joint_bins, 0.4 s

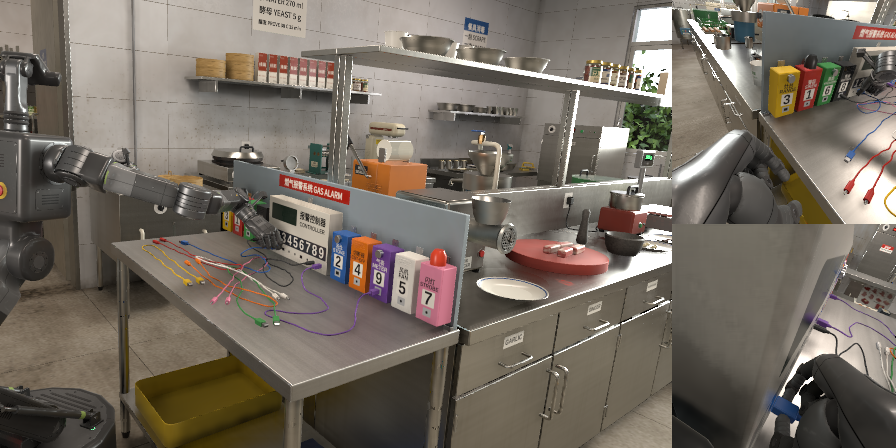R joints 59 64 -62 77 31 -93 132, 495 -622 33, 30 -22 -93, -40 -91 9, 3, tips 17 34 107, 19 60 109, 7 45 62, -10 43 55, -22 42 50. L joints 65 8 -31 57 79 -83 -2, 575 -17 135, -47 -47 -74, -71 70 0, 13, tips 15 -27 124, 15 -66 125, 6 -44 74, -10 -41 66, -21 -39 59. Torso joints 250. Base. Camera -1092 -1430 526, 92 34 -21, 36 -93 6

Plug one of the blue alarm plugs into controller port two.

128 128 128 128 128 127 128 21 127 119 131 126 137 132 128 128 128 128 128 128 128 128 128 128 128 128 128 128 128 128 35 128 128 128 128 128 128 128 128 128 128 128 128 128 128 128 128 128 128 128
